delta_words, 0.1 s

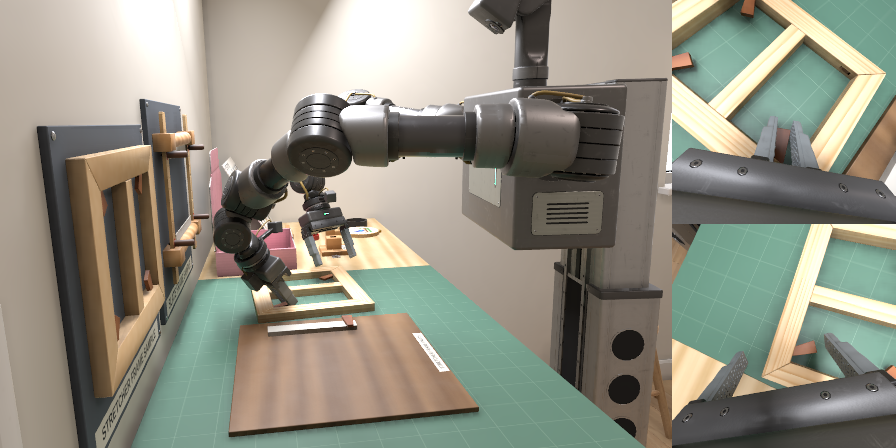R -11 332 1272, 32 88 -35, -74 0 -68, 104. L -112 368 1067, 44 82 37, 65 0 -76, 19. Base. Camera 388, 0 19 98, 100 3 0

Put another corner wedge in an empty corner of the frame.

R right 0 L left 5 up 1 near 4 tipaway 0 close 18 B500500500
